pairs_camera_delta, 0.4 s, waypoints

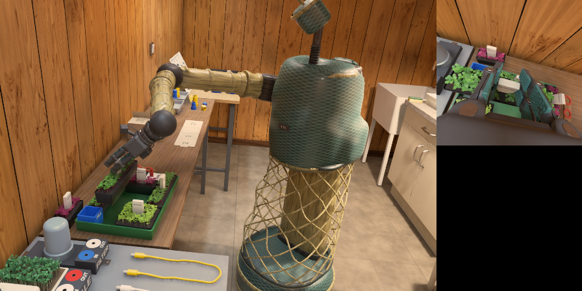R -350 58 1219, -76 55 35, 13 -40 91, 36. Base. Camera 1575, 6 -92 -39

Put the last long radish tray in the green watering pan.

position x=-3 y=+32 z=+9 rotation rx=-0.2 ry=-0.3 rz=+0.0 grip=-10 | base forward=+0 left=+0 turn_left=+0.0
